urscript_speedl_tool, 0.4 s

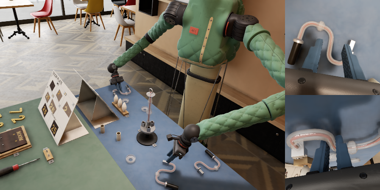R -138 1008 1566, 36 76 -54, 83 0 55, 12. L 188 904 779, -43 90 4, 18 4 98, 34. Base. Camera 1028, 3 55 83, 100 -5 0

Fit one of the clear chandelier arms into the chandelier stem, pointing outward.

speedl(in_tool([0.002, -0.002, 0.000, 0.00, 0.00, 0.00]), a=5) # right
rq_move(255) # right
speedl(in_tool([-0.067, 0.004, 0.128, -0.01, 0.54, -0.15]), a=5) # left
rq_move(176) # left
set_base([0.000, 0.000, 0.002])
